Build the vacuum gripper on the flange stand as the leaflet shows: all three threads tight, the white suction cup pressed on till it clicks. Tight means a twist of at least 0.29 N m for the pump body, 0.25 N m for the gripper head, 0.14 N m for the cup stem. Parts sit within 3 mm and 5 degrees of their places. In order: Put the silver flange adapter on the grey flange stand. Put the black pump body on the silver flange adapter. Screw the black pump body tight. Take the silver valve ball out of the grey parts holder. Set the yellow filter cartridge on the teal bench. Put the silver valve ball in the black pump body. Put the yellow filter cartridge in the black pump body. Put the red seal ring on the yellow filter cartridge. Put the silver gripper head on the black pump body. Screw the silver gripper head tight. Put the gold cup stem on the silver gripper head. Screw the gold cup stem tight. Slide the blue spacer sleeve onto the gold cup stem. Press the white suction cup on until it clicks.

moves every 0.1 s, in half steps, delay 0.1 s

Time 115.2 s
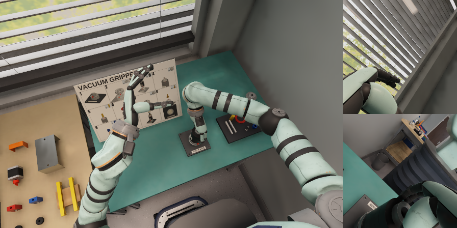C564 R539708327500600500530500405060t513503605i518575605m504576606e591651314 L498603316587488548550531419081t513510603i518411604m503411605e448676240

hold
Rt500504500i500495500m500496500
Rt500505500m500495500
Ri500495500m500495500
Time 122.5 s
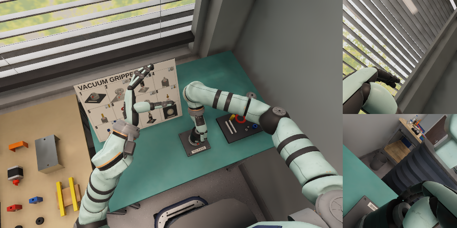C564 R539709328501600499527499404061t513503604i518576606m503576605e591650315 L498603316587488549550531419081t513510603i518411604m503411605e448676240

hold
hold
Rt499502500m500498500
Rt499505500i500496500m500495500
hold
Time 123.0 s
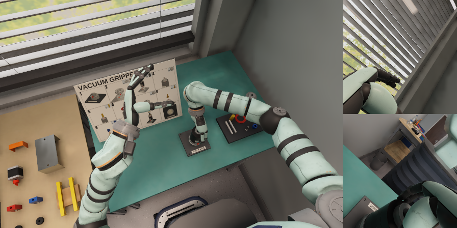C564 R540709328501600499527499404059t513504604i518575606m503575605e591650315 L498603316587488549550531419081t513510603i518411604m503411605e448676240

Rt500505500m500495500
Rt500499500i500496500m500495500
Rt500499500i500496500m500500501
Ri500496500m500501500
Ri500496500
Rt500503500i500500499m500499499
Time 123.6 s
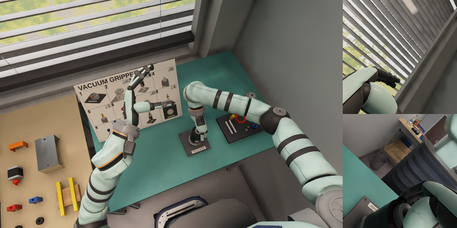C564 R540709328501600499527499404053t513504604i518569606m503571605e591650315 L498603316587488548550531419081t513510603i518411604m503411605e448676240

Rt500508500i500497499m500497499
Rt501514499i500493499m500495499
Rt501515499i499491499
R502496496500502502500t500515499i499490499m500493500
R502496496500518502500
R500496496500538500500
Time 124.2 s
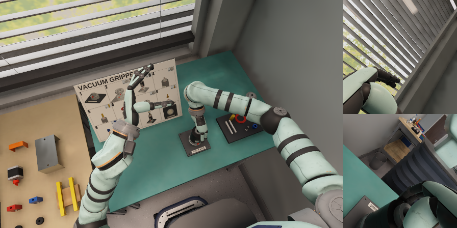C564 R540709328500600499524499403049t513507604i518568605m503569605e592650315 L498603316587488548550531419081t513510603i518411604m503411605e448676240

R500498496500564500500
R500498498500588500500
R500498498500596500500
R500498500500598500500
